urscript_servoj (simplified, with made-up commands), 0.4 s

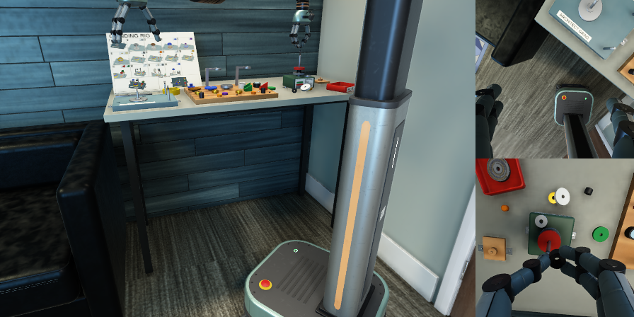R joints 1 58 83 -122 88 108, 417 -566 1056, 0 0 -100, 41 91 0, 10, tips 0 -14 145, 12 13 146, -12 14 146. L joints 31 0 84 0 -115 90, 562 238 1105, 0 0 -100, 0 -100 0, 126, tips 0 75 145, 12 -74 147, -12 -74 147. Torso joints 941. Base. Camera -300 840 1124, 57 -72 -39, -79 -62 -1
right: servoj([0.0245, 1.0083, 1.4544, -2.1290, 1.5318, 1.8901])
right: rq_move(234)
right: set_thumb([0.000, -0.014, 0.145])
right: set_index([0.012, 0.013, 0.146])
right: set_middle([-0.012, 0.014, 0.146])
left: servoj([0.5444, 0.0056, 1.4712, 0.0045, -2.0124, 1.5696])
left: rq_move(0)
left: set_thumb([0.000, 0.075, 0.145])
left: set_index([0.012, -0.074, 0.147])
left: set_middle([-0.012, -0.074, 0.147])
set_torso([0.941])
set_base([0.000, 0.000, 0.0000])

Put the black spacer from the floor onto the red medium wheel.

right: servoj([0.0556, 1.0020, 1.3869, -2.1385, 1.5247, 1.8388])
right: rq_move(255)
right: set_thumb([0.000, -0.002, 0.140])
right: set_index([0.012, 0.006, 0.143])
right: set_middle([-0.012, 0.003, 0.141])
left: servoj([0.5439, 0.0058, 1.4727, 0.0045, -2.0132, 1.5695])
set_base([0.000, 0.000, -0.0001])
